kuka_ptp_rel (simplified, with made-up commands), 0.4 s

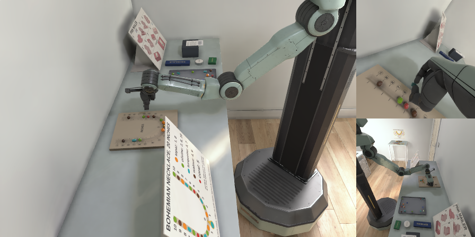R joints 36 44 65 -37 -97 80, 579 -505 47, 10 -6 -99, -52 -85 0, 0, tips 23 41 129, 25 68 131, 8 53 80, -13 51 71. Torso joints 572. Base. Camera 1071 451 859, -44 -62 -65, -77 63 -8

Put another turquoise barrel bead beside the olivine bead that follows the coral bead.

PTP_REL {A1 -3.50, A2 9.20, A3 -20.90, A4 -1.10, A5 4.45, A6 14.69}
